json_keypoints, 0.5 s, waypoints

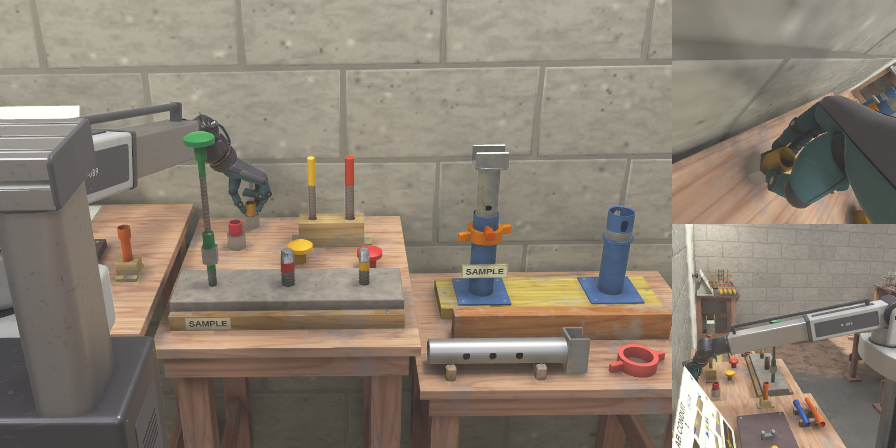R 856 -228 816, -1 0 -100, 45 -89 0, 18, tips 15 31 122, 24 64 123, 6 64 123, -8 29 71, -16 30 61. Base. Camera -829 -454 1566, 90 1 -43, 1 -100 -2
{"arm": {"points": [856.9, -228.1, 935.6, 847.1, -211.1, 815.7, 864.5, -245.3, 815.6], "thumb": [15.1, 30.6, 121.7], "index": [23.9, 64.0, 122.6], "middle": [6.2, 64.0, 122.6], "ring": [-8.1, 29.4, 70.6], "little": [-16.3, 29.5, 61.1]}, "base": [0.0, 0.0, 0.000]}

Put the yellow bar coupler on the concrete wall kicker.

{"arm": {"points": [846.9, -226.1, 1024.0, 840.7, -215.7, 904.1, 851.3, -236.8, 904.0], "thumb": [17.1, 49.6, 114.7], "index": [21.9, 54.5, 120.5], "middle": [6.2, 54.5, 119.1], "ring": [-7.9, 28.7, 64.3], "little": [-16.2, 30.5, 58.6]}, "base": [0.4, 0.0, 0.000]}
